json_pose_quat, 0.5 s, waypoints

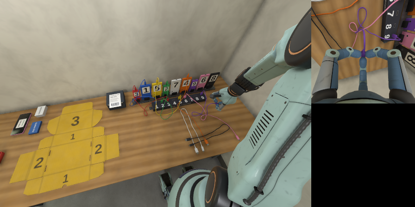R 349 -263 930, 20 -1 -98, 78 -61 17, 9, tips 0 -13 133, 12 8 133, -9 5 130. Base. Camera 44 192 1509, 56 -14 -82, -24 -97 0
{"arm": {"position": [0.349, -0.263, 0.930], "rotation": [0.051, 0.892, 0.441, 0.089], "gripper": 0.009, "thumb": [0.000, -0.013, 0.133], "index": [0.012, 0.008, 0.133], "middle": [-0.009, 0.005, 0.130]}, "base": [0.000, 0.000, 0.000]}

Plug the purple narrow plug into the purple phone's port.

{"arm": {"position": [0.441, -0.255, 0.951], "rotation": [0.147, 0.663, 0.723, 0.130], "thumb": [0.000, -0.011, 0.132], "index": [0.011, 0.005, 0.132], "middle": [-0.011, 0.007, 0.131]}}
